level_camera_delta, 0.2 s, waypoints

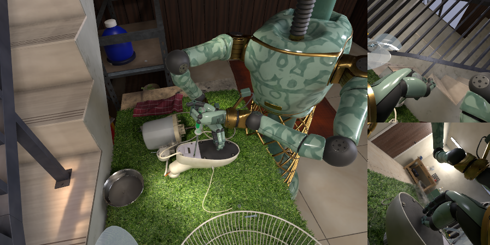R 64 641 508, 6 86 -51, 41 -48 -77, 4, tips 12 33 103, 18 50 105, 4 50 105. L -26 438 515, -71 -9 70, 70 8 71, 0, tips 30 -57 88, 16 -31 53, 5 -31 51. Camera 740, -7 71 71, 100 10 0

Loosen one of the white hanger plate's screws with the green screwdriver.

R499506500501500500525t499475504i500499500m500500500 L484502480511452501500t498495497i501497495m500497497
